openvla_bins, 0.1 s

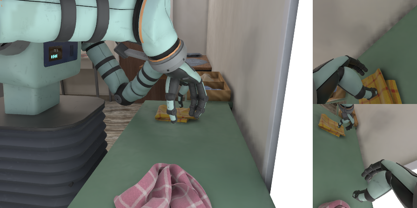R 55 20 464, 1 96 29, 80 -18 57, 39, tips 13 14 105, 18 65 105, 4 65 105. L 113 0 818, -4 88 48, -95 11 -28, 44, tips 13 -11 104, 18 -68 105, 3 -68 105. Base. Camera 297, -1 -96 -29

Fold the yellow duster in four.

128 128 128 128 128 128 122 128 128 128 128 128 128 128 128 128 129 130 125 132 117 125 140 128 128 128 128 128 128 128 128 128 128 128 128
